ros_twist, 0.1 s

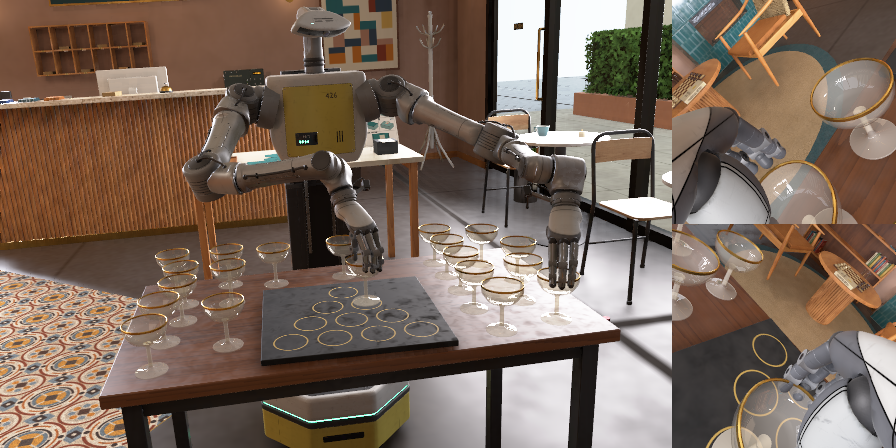R 625 44 125, 0 0 -100, 94 34 0, 80, tips 11 4 134, 25 100 136, 7 101 135, -11 97 131. L 795 448 114, 0 0 -100, -90 43 0, 104, tips 9 10 133, 25 -112 135, 7 -113 135, -11 -113 131. Base. Camera 1973 -174 609, -96 11 -27, 13 99 -6

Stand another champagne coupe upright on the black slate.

right_twist: {linear: {x: 0.000, y: -0.001, z: -0.023}, angular: {x: 0.00, y: 0.00, z: 0.00}}
right_gripper: {position: 0.065}
right_thumb: {thumb_x: 0.000, thumb_y: 0.020, thumb_z: -0.010}
right_index: {index_x: 0.000, index_y: -0.027, index_z: -0.008}
right_middle: {middle_x: 0.000, middle_y: 0.000, middle_z: 0.000}
right_ring: {ring_x: 0.000, ring_y: 0.000, ring_z: 0.000}
left_twist: {linear: {x: 0.003, y: -0.002, z: -0.026}, angular: {x: 0.00, y: 0.00, z: 0.00}}
left_gripper: {position: 0.104}
left_thumb: {thumb_x: 0.000, thumb_y: 0.000, thumb_z: 0.000}
left_index: {index_x: 0.000, index_y: 0.000, index_z: 0.000}
left_middle: {middle_x: 0.000, middle_y: 0.000, middle_z: 0.000}
left_ring: {ring_x: 0.000, ring_y: 0.000, ring_z: 0.000}
cmd_vel: {linear: {x: 0.000, y: 0.000}, angular: {z: 0.00}}
